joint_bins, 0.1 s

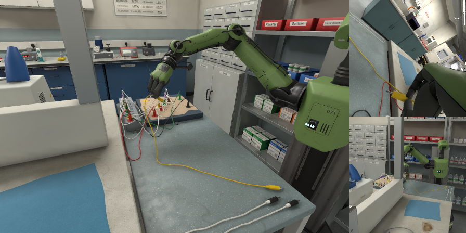R joints -21 136 81 36 97, 598 -403 165, 39 -13 -91, 69 69 19, 0, tips 17 37 106, 19 53 107, 7 45 63, -10 43 56. Torso joints 466. Base. Camera 893 177 411, -50 -74 -45, -83 56 1

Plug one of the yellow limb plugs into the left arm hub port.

127 125 127 116 119 0 128 128 128 128 128 128 128 128 128 128 128 128 128 128 128 128
